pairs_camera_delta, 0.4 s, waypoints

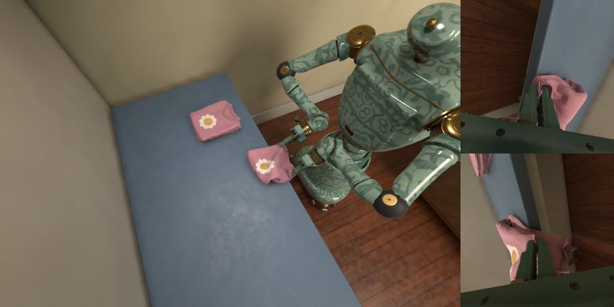R 261 -45 1092, -80 53 28, 45 23 86, 5. L 291 94 1005, -64 58 51, -67 -7 -74, 5. Base. Camera 971, -2 -46 -89

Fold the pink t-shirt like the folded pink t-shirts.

R: position x=-15 y=+0 z=-15 rotation rx=+1.5 ry=+4.0 rz=-2.1 grip=+2 | L: position x=-7 y=+3 z=-2 rotation rx=+0.0 ry=-0.1 rz=+0.0 grip=-5 | base forward=+0 left=+0 turn_left=+0.0
